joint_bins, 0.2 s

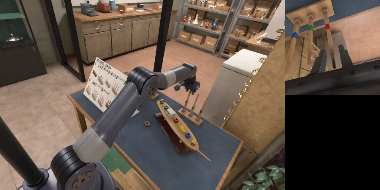R joints 1 59 36 0 53 0, 809 -15 954, 53 -2 -85, 2 100 0, 32. Torso joints 438. Base. Camera 18 -305 1506, 59 52 -62, 70 -71 8

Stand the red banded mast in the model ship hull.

128 129 131 128 124 128 73 128 128 128 128
